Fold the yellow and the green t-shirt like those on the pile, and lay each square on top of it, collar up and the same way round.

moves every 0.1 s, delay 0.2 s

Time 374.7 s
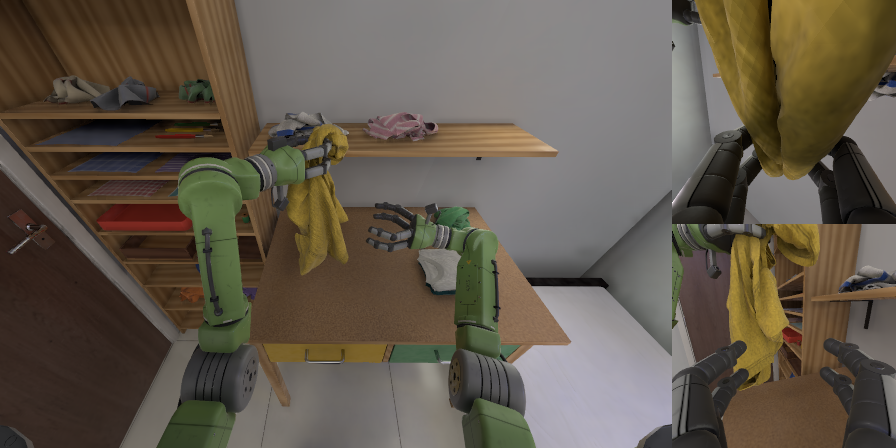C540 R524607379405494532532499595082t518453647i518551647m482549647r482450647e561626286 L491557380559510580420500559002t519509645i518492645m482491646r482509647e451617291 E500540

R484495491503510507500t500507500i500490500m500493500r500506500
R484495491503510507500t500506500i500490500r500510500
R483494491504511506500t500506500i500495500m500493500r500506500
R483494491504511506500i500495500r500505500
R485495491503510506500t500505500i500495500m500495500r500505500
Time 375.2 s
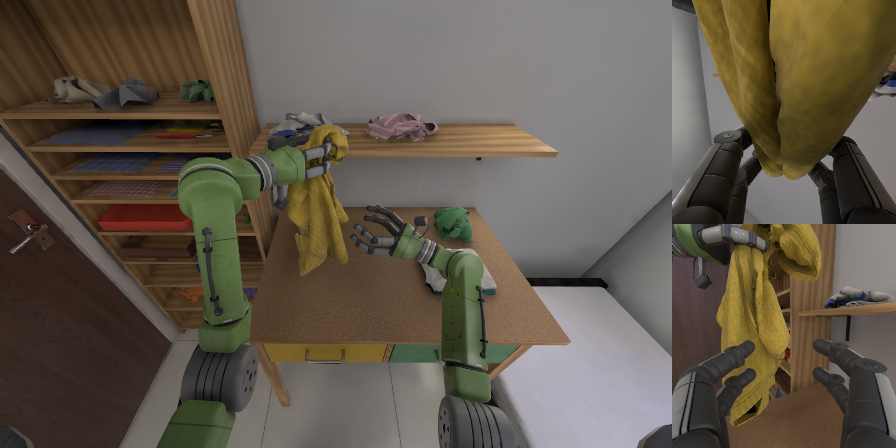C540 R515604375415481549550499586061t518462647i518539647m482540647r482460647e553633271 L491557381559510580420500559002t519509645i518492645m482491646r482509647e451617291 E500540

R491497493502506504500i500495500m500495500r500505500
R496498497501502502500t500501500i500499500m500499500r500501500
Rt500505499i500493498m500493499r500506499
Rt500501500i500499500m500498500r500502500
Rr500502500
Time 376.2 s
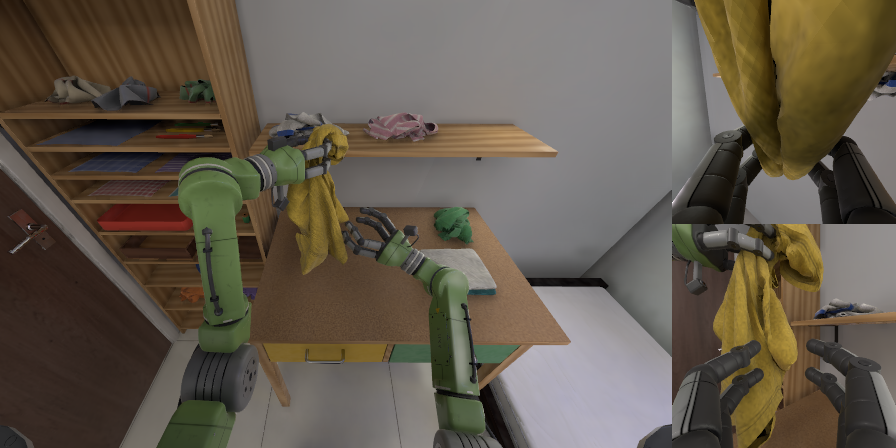C540 R511602374421475556558500581050t518467646i518533646m482533647r482467647e551635264 L491557381559510580420500559002t519509645i518492645m482491646r482509647e452617292 E500540

hold
R500499499
hold
hold
hold
hold
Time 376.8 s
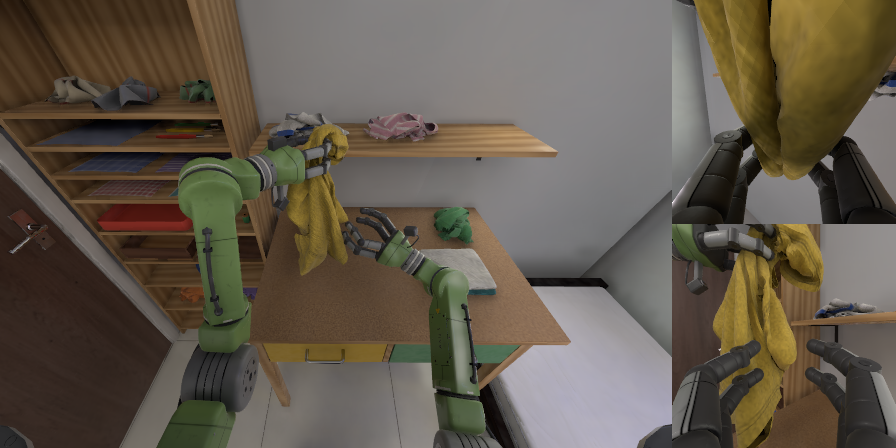C540 R512602373421475556558500581050t518467646i518533646m482533647r482467647e551635264 L491557381559510580420500559002t519509645i518492645m482491646r482509647e452617291 E500540

hold
hold
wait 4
R491496504t500501500i500499500m500499500
R482493509t500500501i500499500r500501500
R478493511t500504499i500494499m500494499r500506499
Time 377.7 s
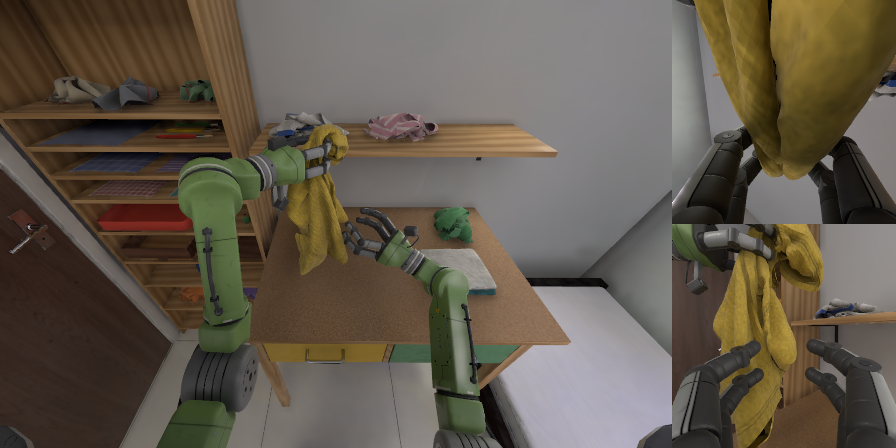C540 R510602374421475556558500581050t518467646i518533646m482533647r482467647e550635264 L491557381559510580420500559002t519509645i518492645m482491646r482509647e452617292 E500540

R478493511t500502500i500498500m500499500r500502500
R479492511t500504499i500496499m500495499r500505499
R481493510t500499500i500501500m500501500r500499500
R488495505
Ri500502501
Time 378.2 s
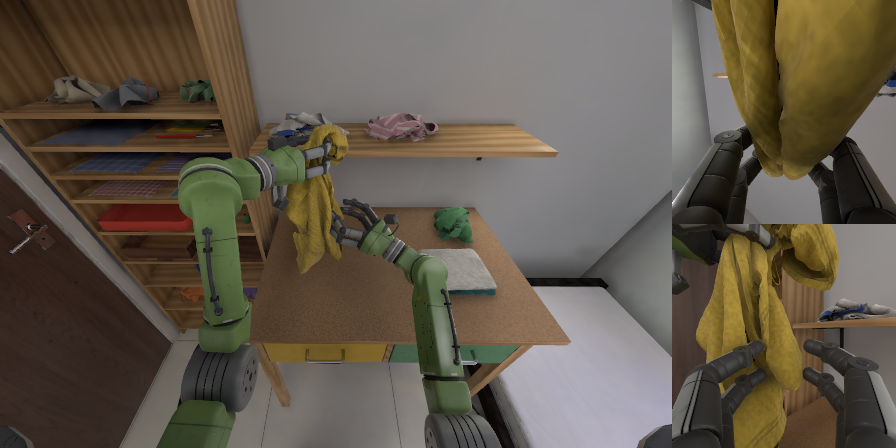C540 R499598381421475556558499581042t518471646i518529646m482529646r482472646e548633271 L491557381559510580420500559002t519509645i518492645m482491646r482509647e452617291 E500540

hold
Rt500502500i500498500m500498500r500502500
Rt500504500i500495500m500496500r500504500
hold
Rt500504500i500495500m500496500r500504500
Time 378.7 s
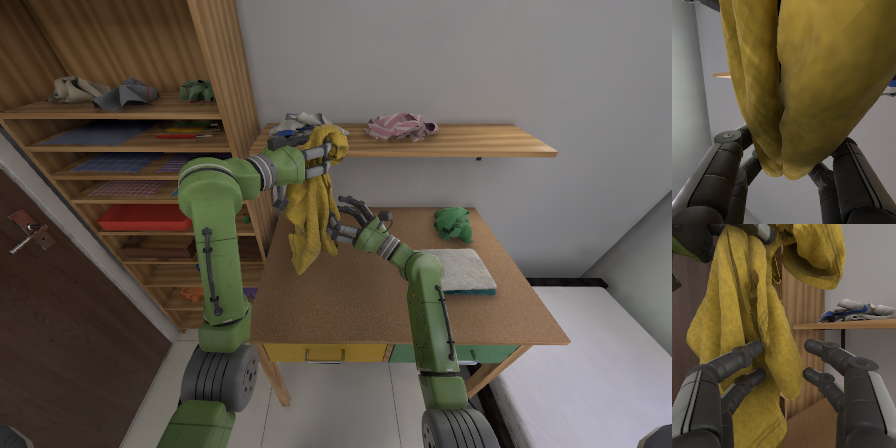C540 R498598381421475556558500581042t518471646i518529646m482528646r482472646e548633271 L491557381559510580420500559002t519509645i518492645m482491646r482509647e452617291 E500540

Rt500504500i500496500m500496500r500504500
Rt500504500
Rt500508498i500487497m500487497r500513497
Rt500517494i500474490m500475491r500525491
Rt500522491i500468485m500468485r500532485
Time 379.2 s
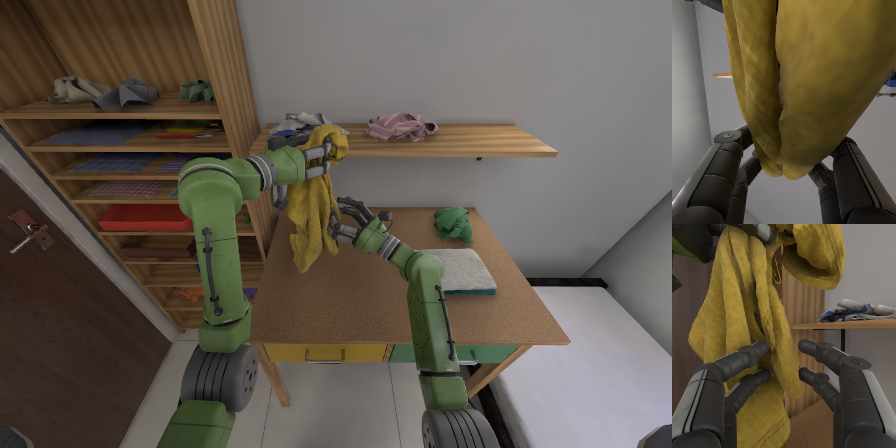C540 R498598381421475556558500581027t518478646i518521646m482521646r482479646e548633271 L491557381559510580420500559002t519509645i518492645m482491646r482509647e452617291 E500540

Rt500520491i500473486m500473486r500527486
Rt500516493i500479489m500476488r500524488
Rt500517493i500478489
Ri500478488m500475487r500525487
Rt500518491i500476486m500474485
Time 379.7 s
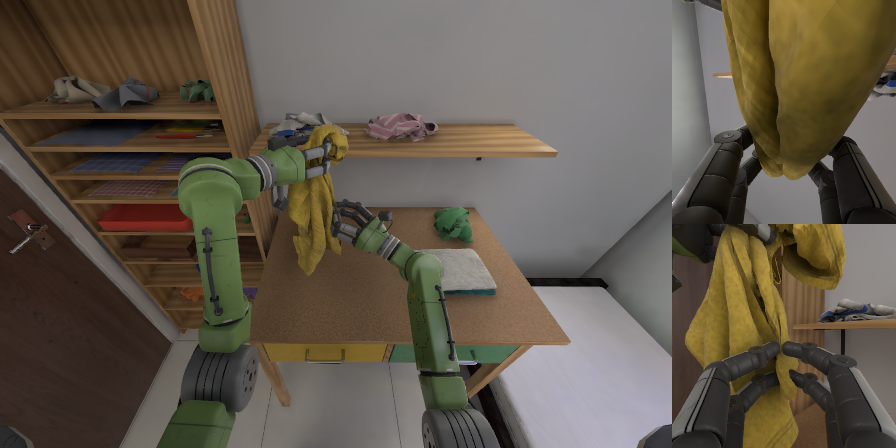C540 R498598381421475556558500581000t518489643i518506642m482508643r482492642e548633271 L491557381559510580420500559002t519509645i518492645m482491646r482509647e452617291 E500540

Rt500519491m500473485r500526485
Ri500475486
Rr500527484
Rt500520490i500474485m500472484
Ri500474484r500528484
Rm500472483
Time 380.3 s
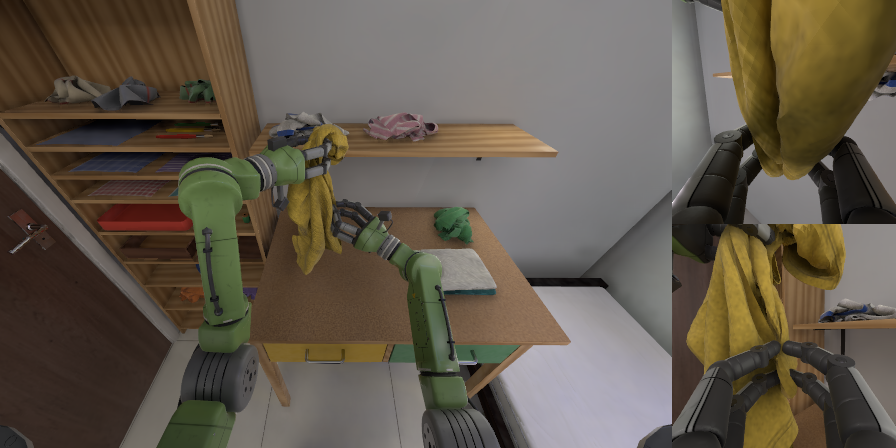C540 R498598381421475556558500581000t518490644i518506643m482508643r482492643e548633271 L491557381559510580420500559002t519509645i518492645m482491646r482509647e452617291 E500540

Ri500473484m500471483
Rt500521489r500529483
hold
Ri500473483
Ri500472483m500470482
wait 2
Rt500522488r500530482
R505496499499500499500
R520487499498500497500
R531478498497500495500
R534474498496501494500
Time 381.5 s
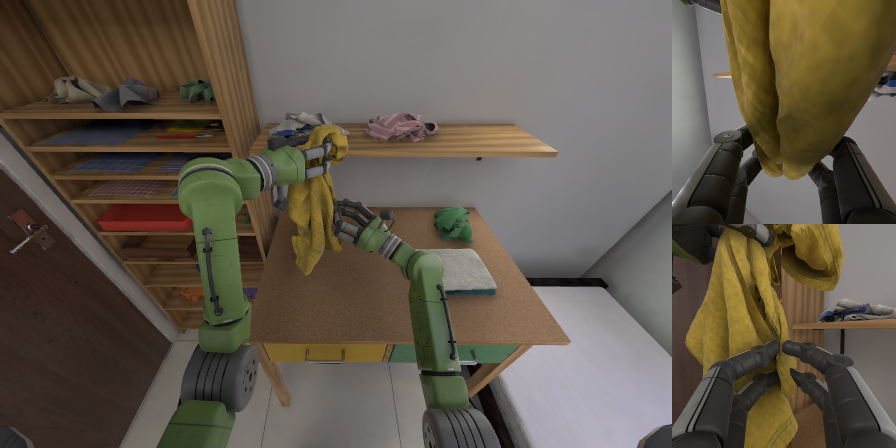C540 R502596381421477557558500581000t518490645i518506643m482508644r482492644e549632271 L491557381559510580420500559002t519509645i518492645m482491646r482509647e452617291 E500540

R529472498496500494500
R524470498496500495500
R518468499496500495500
R514466499496500494500
R511464499496500494500
